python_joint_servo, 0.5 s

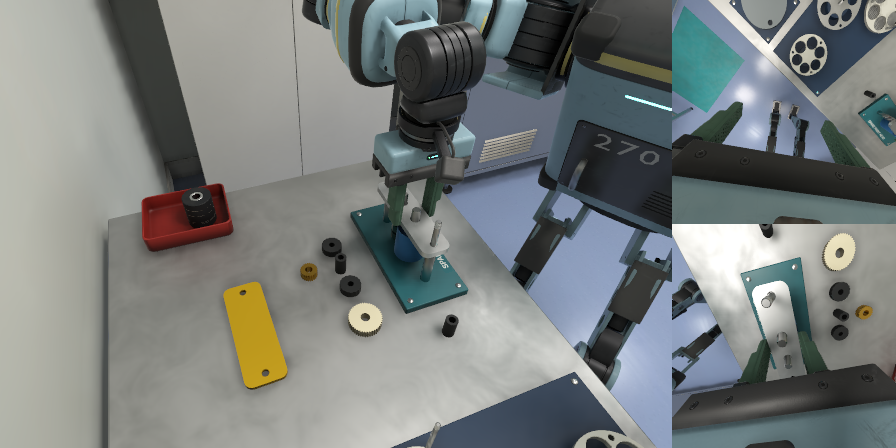R joints 138 55 -96 120 -77 92 5, 438 -241 89, 0 0 -100, 86 -50 0, 40. L joints 151 30 -96 95 -62 98 -115, 483 130 216, 0 0 -100, 0 -100 0, 110. Torso joints 364. Base. Camera 837 -53 491, -55 -44 -71, -63 77 1
right.servo_j([2.409, 0.956, -1.680, 2.088, -1.345, 1.604, 0.082])
right.gripper.move(0.040)
left.servo_j([2.642, 0.528, -1.671, 1.658, -1.087, 1.706, -2.001])
left.gripper.move(0.110)
torso.move(0.364)
base.move(0.000, 0.000, 0.000)

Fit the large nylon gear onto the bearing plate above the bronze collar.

right.servo_j([2.414, 0.953, -1.674, 2.086, -1.338, 1.611, 0.084])
right.gripper.move(0.054)
